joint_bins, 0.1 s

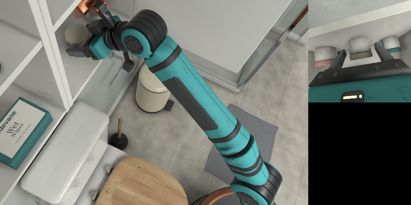R joints 10 21 39 8 69 -9, 935 -120 532, 78 0 -63, 0 100 0, 86. Camera 623 278 1189, 8 -44 -89, -89 -43 13

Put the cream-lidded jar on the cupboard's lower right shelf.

129 120 138 129 126 127 200
